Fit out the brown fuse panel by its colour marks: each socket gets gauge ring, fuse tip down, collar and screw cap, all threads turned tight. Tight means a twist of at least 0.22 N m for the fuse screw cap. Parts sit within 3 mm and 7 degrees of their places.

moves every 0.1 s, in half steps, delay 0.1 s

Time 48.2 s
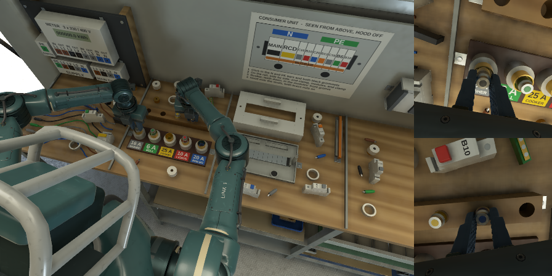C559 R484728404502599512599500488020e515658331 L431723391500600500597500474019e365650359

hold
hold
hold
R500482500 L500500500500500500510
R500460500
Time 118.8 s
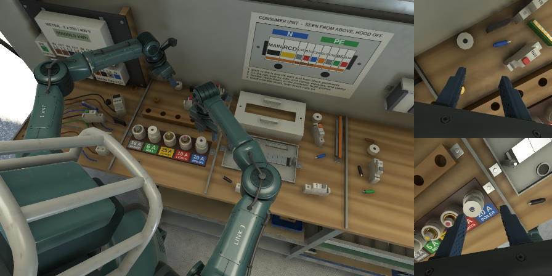C559 R499707373500600500580500440049e529647305 L464707440520596520570500429049e397644382

L513546561509422495500e568522502
L507566541507440497500e558532499
L502570519504466499500
L501558507503488500500
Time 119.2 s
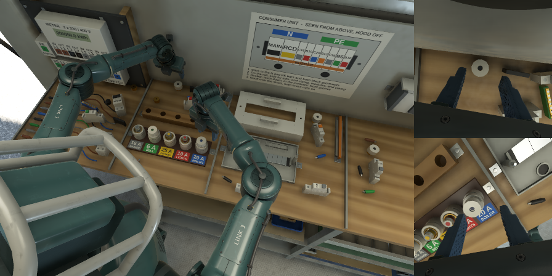C559 R499707373500600500580500440049e529647305 L466717452509594532596500472049e409649382

L500532500
hold
L500500500
hold
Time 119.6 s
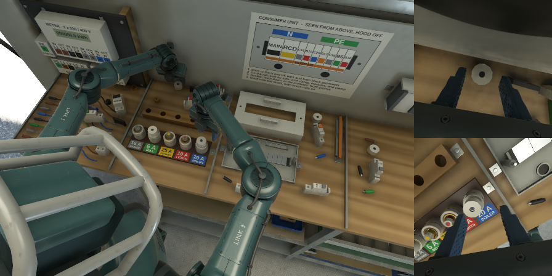C559 R499707373500600500580500440049e529647305 L466723452509594533597500474049e410652382

hold
L500514500
L500528500
L500536500
